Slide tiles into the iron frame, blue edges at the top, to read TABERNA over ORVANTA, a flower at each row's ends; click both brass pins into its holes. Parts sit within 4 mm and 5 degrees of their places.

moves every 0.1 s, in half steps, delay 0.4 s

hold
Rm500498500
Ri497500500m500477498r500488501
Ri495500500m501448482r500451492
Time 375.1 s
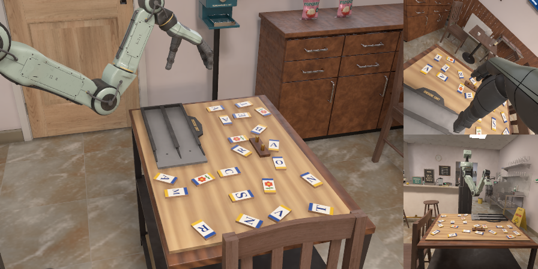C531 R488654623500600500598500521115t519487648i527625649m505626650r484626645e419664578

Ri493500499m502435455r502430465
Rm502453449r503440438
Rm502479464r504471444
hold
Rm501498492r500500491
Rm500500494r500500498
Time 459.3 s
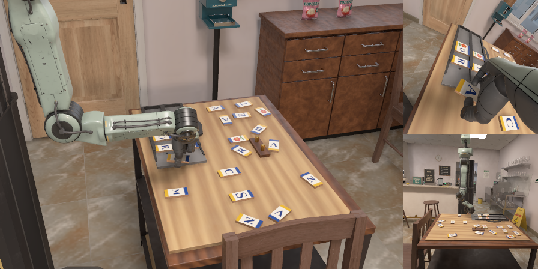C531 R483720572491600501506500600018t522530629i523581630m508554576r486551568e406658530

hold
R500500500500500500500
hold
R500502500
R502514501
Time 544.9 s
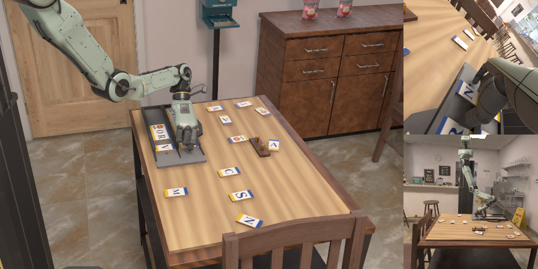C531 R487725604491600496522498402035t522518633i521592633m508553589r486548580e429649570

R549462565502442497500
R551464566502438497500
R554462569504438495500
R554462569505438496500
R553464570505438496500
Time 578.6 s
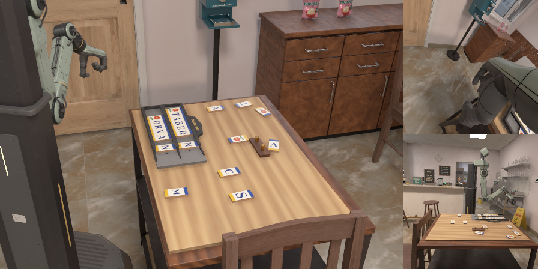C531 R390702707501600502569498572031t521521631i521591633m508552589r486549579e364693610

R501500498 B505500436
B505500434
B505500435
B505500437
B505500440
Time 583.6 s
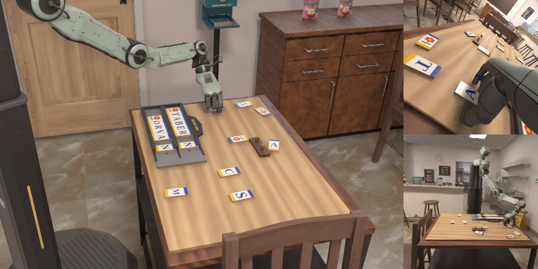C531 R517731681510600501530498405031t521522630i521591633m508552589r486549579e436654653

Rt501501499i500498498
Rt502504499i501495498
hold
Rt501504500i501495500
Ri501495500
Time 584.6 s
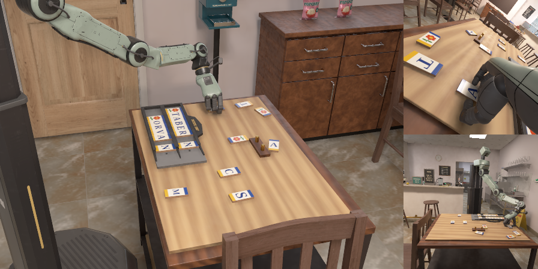C531 R517732682510600501530498405023t522526628i523584630m508552589r486549579e437654654

Rt501503499i501497498m500500498r500500498
Rt501505499i501495498m500500496r500500496
Ri501494498
R500498497t500505499i501492498m500500496r500500497
R500486497m500500496r500500497
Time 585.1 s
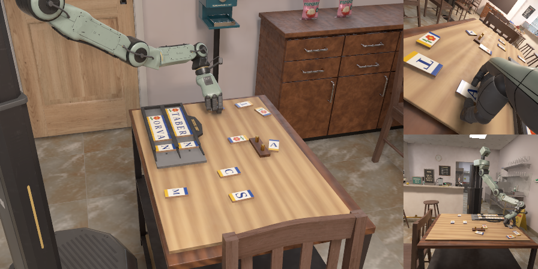C531 R517732682510600501530498405020t522528628i523581630m508552589r486549579e437654654

R501476498m500500496r500500497
R500468497t500505498m500500496r500501497
R495458489m500500496r500501497
R492454474
R488466452500502500500m500500497r500501497
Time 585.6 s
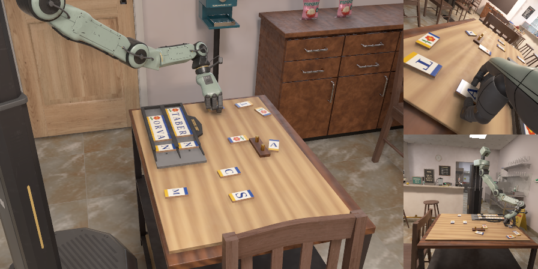C531 R517730681509600501530498405018t523530629i523581630m508553582r486549573e436656653

R483482431
R479490416499502502500m500501498r500501498
R475496401499502502500
R474500390500504500500
R471502383
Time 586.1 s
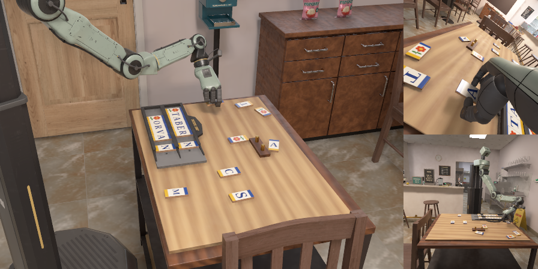C531 R515720671510600501529499404018t523530629i523581631m508553577r486551569e430667644

R469502382
R469502379497504500500
R469500379
R470500377497504500500
R470502377
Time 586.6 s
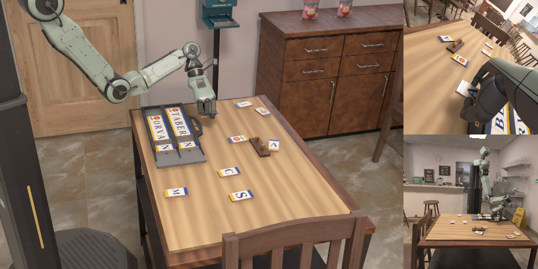C531 R507720641510600502527499404018t523530629i523581631m508554576r486551568e417682625

R469502379499504502500
R469504382
R472510388498504499500
R475516401
R483516428
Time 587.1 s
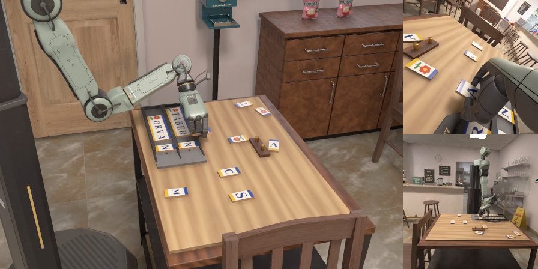C531 R498720607509600502524499403018t523530629i523581631m508554576r486551568e404690609

R492512457
R496508482
R500502497
hold
hold
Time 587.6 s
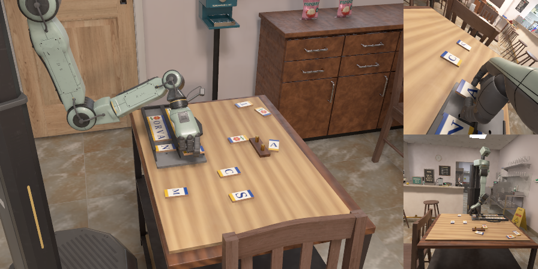C531 R492723584509600501523499403018t523530629i523581631m508554576r486551568e394692602

R502514501
R503526502499500502500
R501524506
R500516507
R498510513
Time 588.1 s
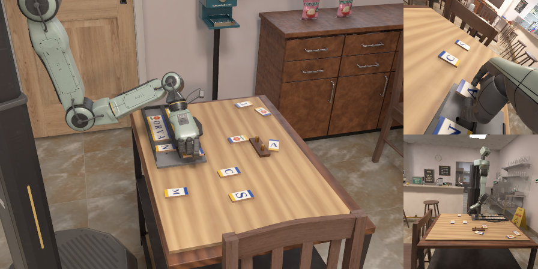C531 R492724583509600501523499403018t523530629i523581631m508554576r486551568e394692602

R496506519
R493506530
R490506537
R490506542t498504498r500501499
R488506543
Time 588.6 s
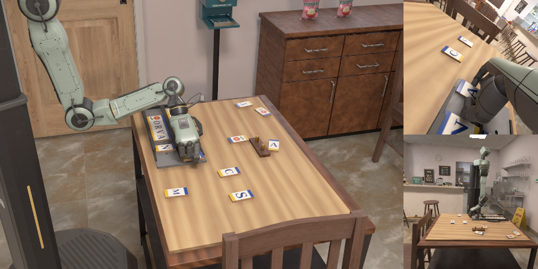C531 R492729586509600500523498403018t523530629i523581631m508554576r486551568e393692602

R488506543
R491506540
R493506527
R497506510
hold
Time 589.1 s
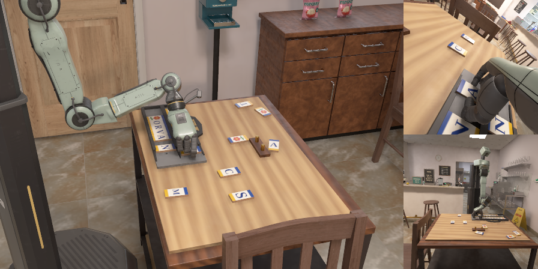C531 R490729597509600500522498403018t521531628i523582631m508554576r486552567e392692604

hold
R500500500500500500500
hold
hold
hold
R500500500
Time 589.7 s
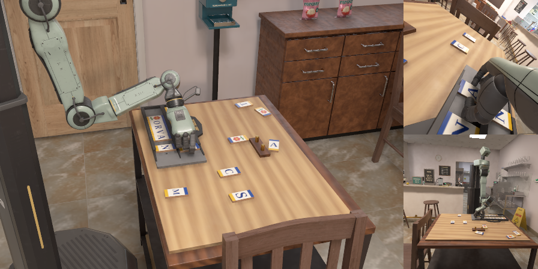C531 R489729601509600500523498403018t521531628i523582631m508554576r486552567e393692605

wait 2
Rt501504498
Rt501503499i501494498
R500502500t500501500i500498500
R500504500t499500500i500501500
Rt500499500
R500506500t500498500i500501500
Ri500501500
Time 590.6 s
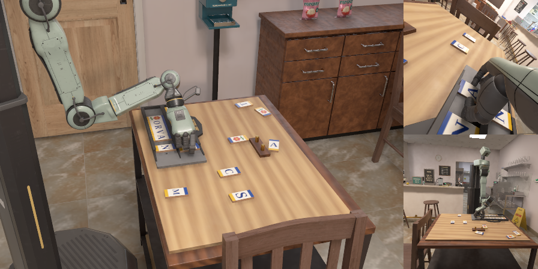C531 R489729601509600500523498403018t522530629i523582631m508554576r486552567e393692605

Rt499496500i499503500
R499504502t499491501i499508500m500499504r500498504
Rt498489504i498510502m500499508r500499506
Rt498489505i498510503m500498509r500499506
Rt499492504i499507503m500500507r500499507
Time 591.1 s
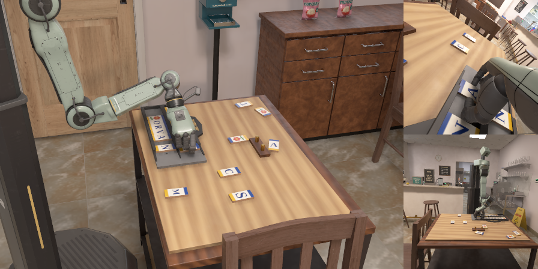C531 R489729600509600501523498403021t521529628i523584630m508554576r486552567e393692605

Rt499492504m500500505
Rt501493503i500502501m500501504r500498505
Rt500494503i499501500
R499508502t502494503i500499500
R499498502r500500501
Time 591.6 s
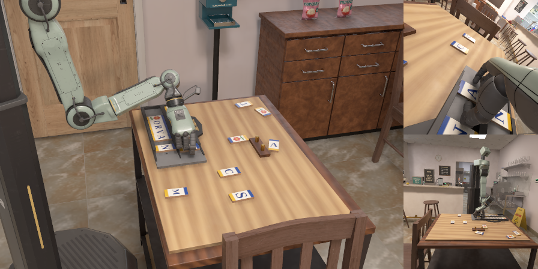C531 R489728600510600501522498403033t520521631i521595633m508552587r486550577e393692605

R498488503t502494503i500497500
R502480504i500497500
R508472506499496502500t500503498i500497499
R523464519499486502500t500506497
R544462539498472503500
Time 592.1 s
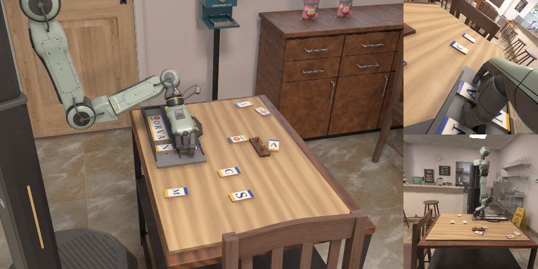C531 R489727601509600501522499403038t521516634i521594633m508553589r486548580e393692605

R567468561495456506500
R584476575497446508500
R592480584495440506500
R594480585495438506500
R594478585495438504500
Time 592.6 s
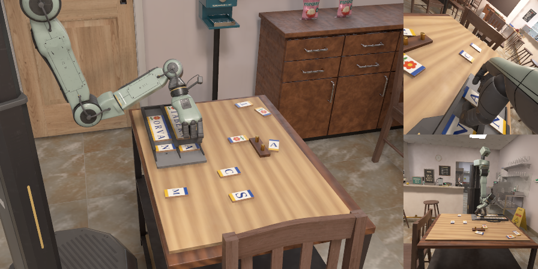C531 R498718609506600500543497410032t522521631i521591632m508553589r486548580e401690608

R594478585495438504500
R594480585493438503500
R596480586494438501500
R594482588494438501500
R592480584494438498500
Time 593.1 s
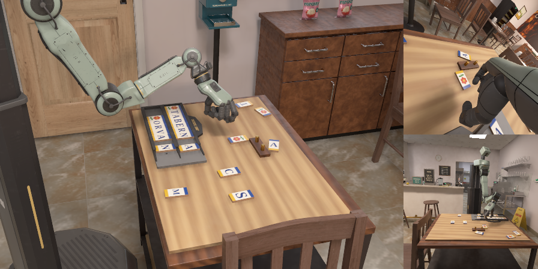C531 R521713630500600496582498443032t522521631i521591632m508553589r486548580e416685615

R586482579495442496500
R579484575495446496500
R572484564497454498500
R562486554498460496500
R554488549498464496500
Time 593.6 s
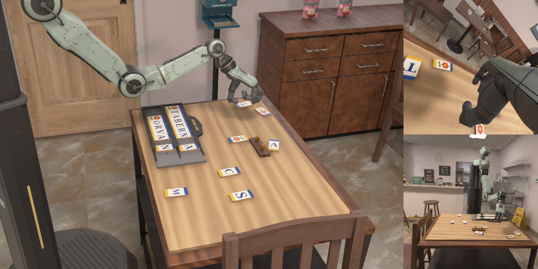C531 R549707655502599488600498504032t522521631i521591632m508553589r486548580e440667625

R544490542498470496500
R537492534500476497500
R525498520501484498500
hold
hold
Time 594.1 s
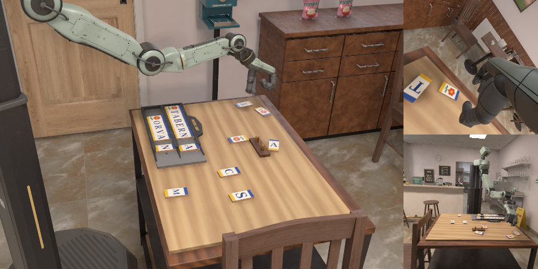C531 R566703671509598484591498541032t522521631i521591632m508553589r486548580e455648631

R498500499501500498500
R500500500
hold
R500504500
R500518500e498520499
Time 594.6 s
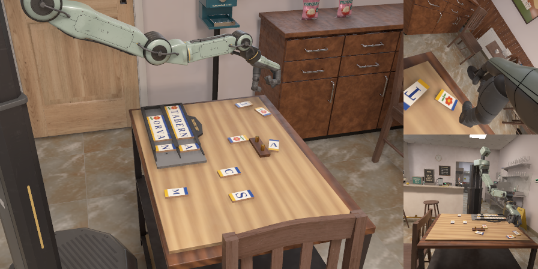C531 R569703673511598485588497547032t522521631i521591632m508553589r486548580e459643632

R500536500e498538499
R500548500e500546500
R500552500e500544500
R500548500e500542500
R500542500e500542500
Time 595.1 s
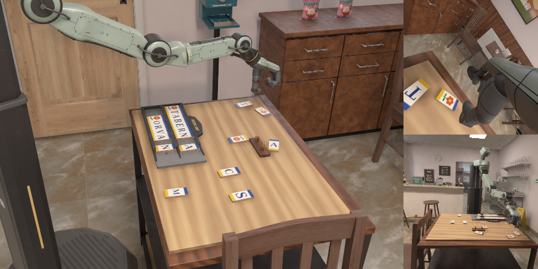C531 R569706673511598486588497547032t522521631i521591632m508553589r486548580e459644632

R500536500e500544500
R500526500e498542499
R500512500
hold
hold
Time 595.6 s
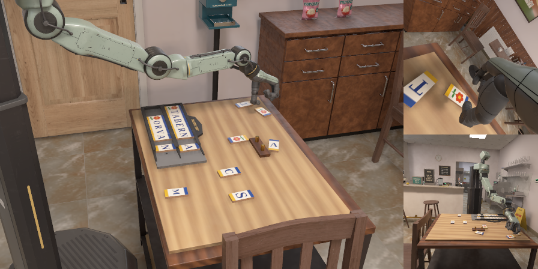C531 R569720673511598486588497547032t522521631i521591632m508553589r486548580e459659632

hold
hold
R496522502
R495542504
R496544502
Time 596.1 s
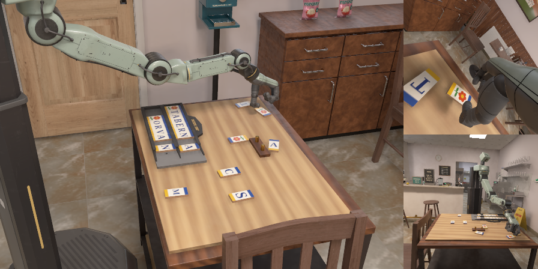C531 R569722673511598486588497547032t522521631i521591632m508553589r486548580e459662632

R499534502501500498500
R500526500
R500520500
hold
hold
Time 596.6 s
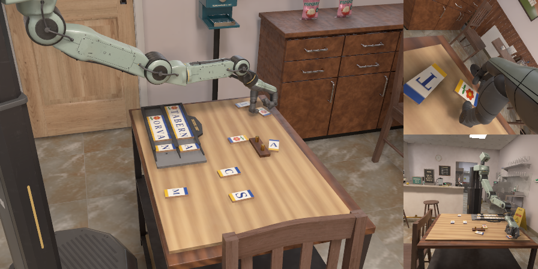C531 R569730674511598486588497547032t522521631i521591632m508553589r486548580e459662632

hold
Rt501503499i501497499
Rt501505499i501495499
hold
hold
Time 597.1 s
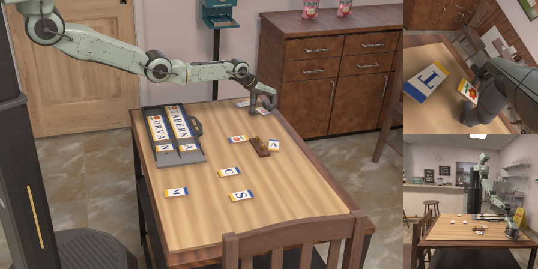C531 R569731674511598486588497547031t521522630i521591632m508553589r486548580e459660632

Ri501495500
Ri501495500
Rt501504500i501495500
Ri500495500
Rt500504500i500495500
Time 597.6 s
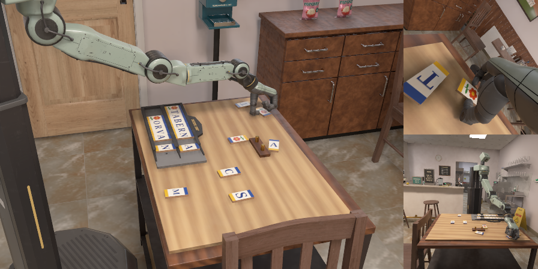C531 R569732674512598486588496547024t522526629i522586630m508553589r486548580e459660632

Rt501500500i500499500
Rt501502499i501497499m500500498r500500498
Rt501505499i501495498m500499496r500500496
R497504500t501506499i501494498
R497494500t501507499i501492498m500500496r500500496
R498482499m500500496r500500497
R500472500t500506498i501493498m500500496r500500497
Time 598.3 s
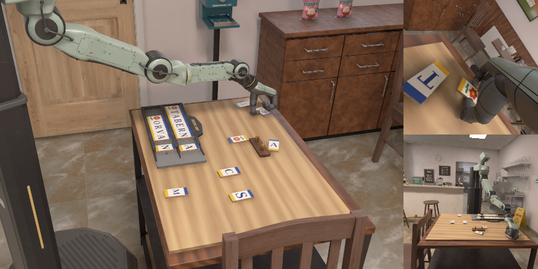C531 R569732674512598486588496547019t522529628i523581630m508553588r486548579e459660632

R495464494500498500500t500503499i501496499m500500496r500501497
R487456483500494500500m500500496r500501497
R478458472500488500500r500501497
R466474458500482503500i500495498m500501498r500501498
R457488447500478503500t500504498m500501498r500501498
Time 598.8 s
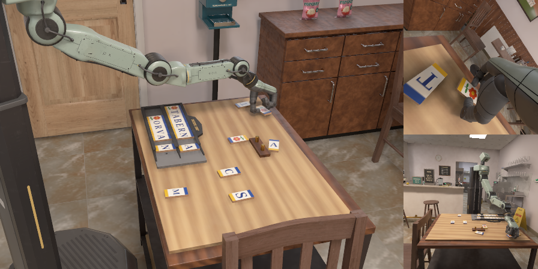C531 R568728674511598486588497547018t523530629i523581630m508552582r486549573e457664631

R451494438500476500500t500505498i501493498m500501498r500501498
R441498425500470500500t500506497i501493497m500501498r500501498
R437500420499468502500t500507497i502492497
R450500437500474503500i501492497r500501499
R471500462500484503500
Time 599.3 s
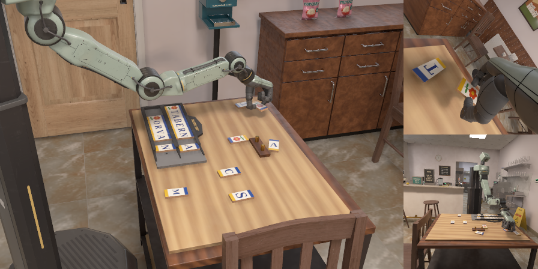C531 R560720663514598488580496560018t523530629i523581631m508553578r486550569e449679621

R487502483
hold
hold
Rt500505498i501494498
R500500500t499502499i500496499
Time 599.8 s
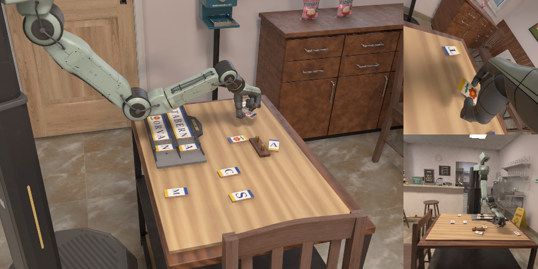C531 R548719648516598492565496576019t522530629i523581630m508554576r486552567e441688611

Rm500500501r500499501
R500502500i501496499m500500502r500499502e498490499
Re496482499
Re496480499
Re496478499
